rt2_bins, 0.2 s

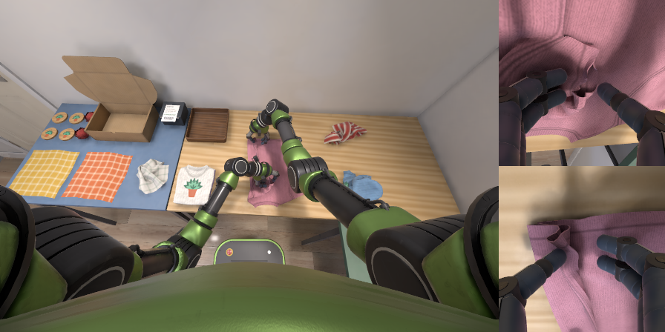R 662 -46 31, 0 0 -100, 0 -100 0, 30, tips 0 -24 145, 12 23 147, -12 23 146. L 431 -91 33, 0 -34 -94, 26 -91 33, 30, tips 0 24 146, 12 -23 147, -12 -23 146. Base. Head 0 63. Camera 97 0 852, 45 0 -89, 0 -100 0

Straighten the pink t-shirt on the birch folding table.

0 127 121 130 128 128 128 195 128 128 128 128 128 128 128 128 128 128 122 132 128 128 128 193 128 128 128 128 128 128 128 128 128 128 128 128 128 128
